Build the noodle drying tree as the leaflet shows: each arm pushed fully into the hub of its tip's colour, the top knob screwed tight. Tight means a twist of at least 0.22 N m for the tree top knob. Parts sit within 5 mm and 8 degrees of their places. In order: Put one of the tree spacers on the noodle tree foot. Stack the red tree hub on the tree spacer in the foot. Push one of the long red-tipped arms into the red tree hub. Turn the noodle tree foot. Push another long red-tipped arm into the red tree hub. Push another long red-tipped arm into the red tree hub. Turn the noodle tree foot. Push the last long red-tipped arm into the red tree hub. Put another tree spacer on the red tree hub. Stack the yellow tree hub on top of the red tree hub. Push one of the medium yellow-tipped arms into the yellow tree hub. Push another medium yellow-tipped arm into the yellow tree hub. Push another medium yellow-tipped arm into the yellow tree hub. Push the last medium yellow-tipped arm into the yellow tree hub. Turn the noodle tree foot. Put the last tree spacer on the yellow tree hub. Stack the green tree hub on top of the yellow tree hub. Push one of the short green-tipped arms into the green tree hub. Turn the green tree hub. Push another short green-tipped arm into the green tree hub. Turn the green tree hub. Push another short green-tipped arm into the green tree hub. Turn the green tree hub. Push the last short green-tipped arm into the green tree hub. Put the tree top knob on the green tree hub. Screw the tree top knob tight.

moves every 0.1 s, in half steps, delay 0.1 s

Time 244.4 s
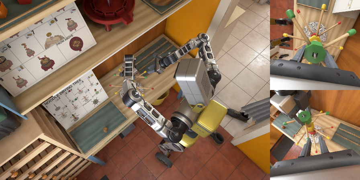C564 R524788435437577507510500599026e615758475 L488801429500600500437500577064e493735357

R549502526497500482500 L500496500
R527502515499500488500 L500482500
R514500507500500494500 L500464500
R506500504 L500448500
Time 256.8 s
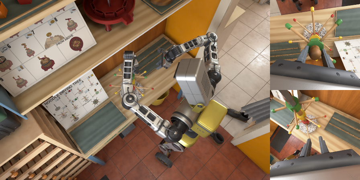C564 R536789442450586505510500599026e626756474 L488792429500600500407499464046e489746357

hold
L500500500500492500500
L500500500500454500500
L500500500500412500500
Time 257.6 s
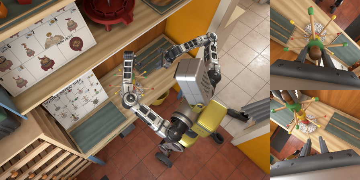C564 R536789442450586505510500599026e626756474 L488792429500600499477499403046e490744357

L500500500500388500500
L500500500500388502500
L500500500500388502500
L500500500502388500500
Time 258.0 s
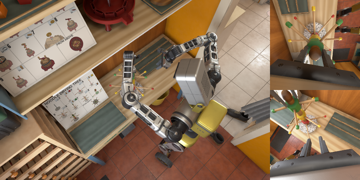C564 R536789442450586505510500599026e626756474 L488792429499600499549499413046e490743357

L500500500502388500500
L500500498500388500500
L500500500500388500500
L500500500500388500500
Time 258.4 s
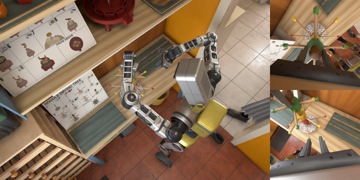C564 R536789442450586505510500599026e625756474 L488792429500600500599500490046e490741357

L500500500500388500500e506484500
L500500500500388500500
L500498500500388500500
L500500500500388500500
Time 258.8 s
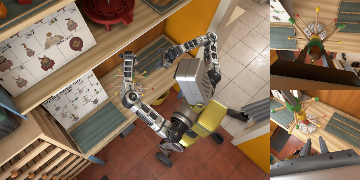C564 R537789442450586505510500599026e625756474 L488792429500600500580500560046e491739357

L500500500500388500500
L500500500500388500500
L500500500500388500500
L500500500500388500500
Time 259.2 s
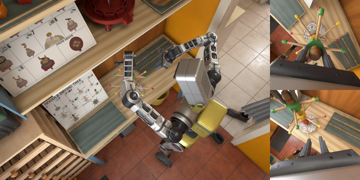C564 R536789442450586505510500599026e625756474 L488792429500600500498500600046e492736357

L500500500500388500500
L500500500500388500500
L500500500498388500500
L500500500500396500500
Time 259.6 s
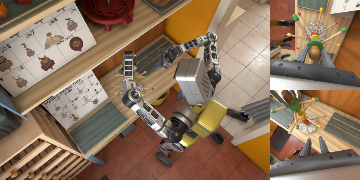C564 R536789442450586505510500599026e625756474 L488792429500600500431500572046e493735357

L500500500500434500500
L500500500500476500460
L500500500500496500460
L500500500500502500464
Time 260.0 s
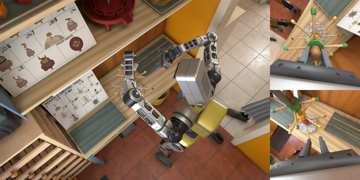C564 R536789442450586505510500599026e625756474 L488792429500600500408500539035e494733357

hold
L500500500500500500500
hold
hold
L500500500500548500500
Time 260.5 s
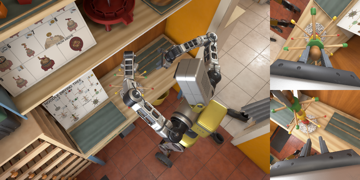C564 R536789442450586505510500599026e625756474 L488792429500600500408500539035e494733357

L500500500500594500500
L500500500500610500500
L500500500500612500500e496506500
L500500500500612500500
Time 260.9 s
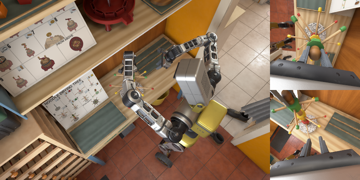C564 R536789442450586505510500599026e625756474 L488792429500600500461500592035e493735357

L500500500500612500500
L500500500500612500500
L500500500500612500500
L500500500500612500500
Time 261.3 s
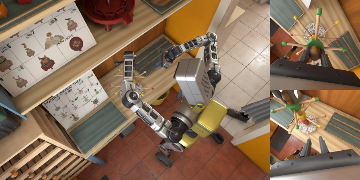C564 R536789442450586505510500599026e626756474 L488792429500600500543500590035e492738357

L500500498500612500500
L500500498498612500500
L500500498498612500500
L500500498500612500500
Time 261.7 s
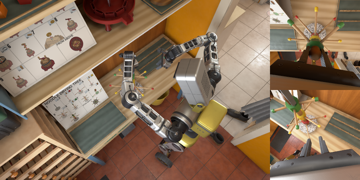C564 R536789442450586505510500599026e626756474 L488792429500600500596500527035e491740357

L500500498500612500500
L500500498500612500500
L498500498500612500500
L498500498500614500500
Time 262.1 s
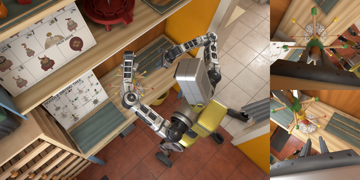C564 R536789442450586505510500599026e626756474 L488792429500600500589500455035e490742357

L498500498500612500500
L498500498500612500500e500498502
L498500498500612500500
L498500498500612500500
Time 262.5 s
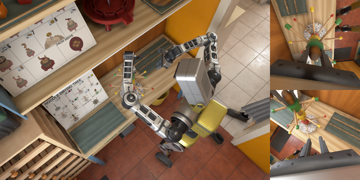C564 R537789442450586505510500599026e626756474 L488792429500600500515500401035e490743357

L498500498500612500500
L498500500500612500500
L498500500500612500500
L498500500500612500500
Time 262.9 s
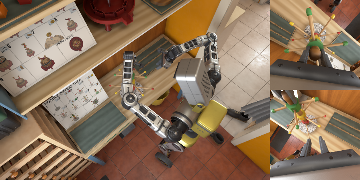C564 R537789442450586505510500599026e626756474 L488792429500600500444500417035e489745357

L498500500500604500500
L498500500500566500500
L498500500500524500511
hold
